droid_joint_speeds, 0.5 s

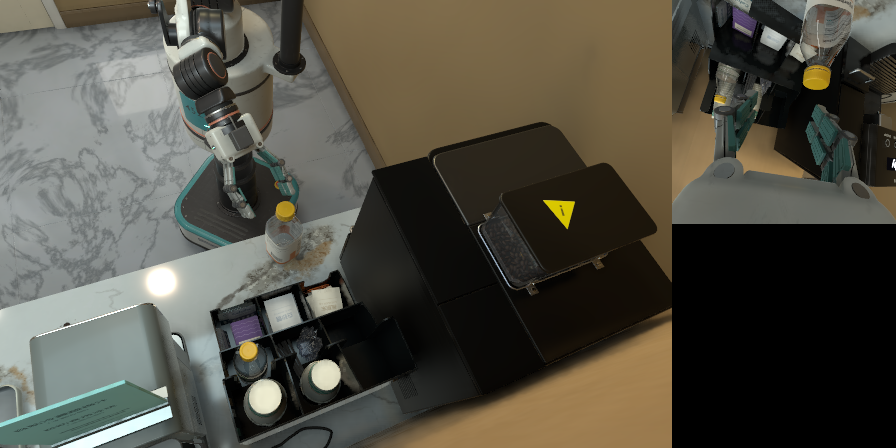R joints -32 10 150 35 45 -45, 442 374 299, 39 71 -58, -88 47 0, 80. Torso joints 223. Camera 822 578 1039, -47 -7 -88, -39 91 14

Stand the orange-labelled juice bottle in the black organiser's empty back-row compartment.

[-0.01, -0.13, 0.04, 0.09, 0.08, -0.15, 0.33, 0.000]
